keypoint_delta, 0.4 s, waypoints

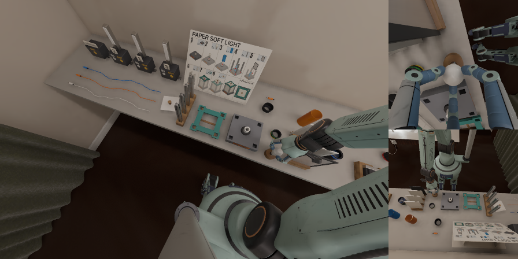R 406 622 128, 0 100 0, -95 0 -32, 35, tips 0 -26 146, 22 13 146, -22 12 146. Base. Camera 702, 0 93 36, 100 0 0

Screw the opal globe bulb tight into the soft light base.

R482446516486500499516500503t500512495i484491492m516491492 B500500500
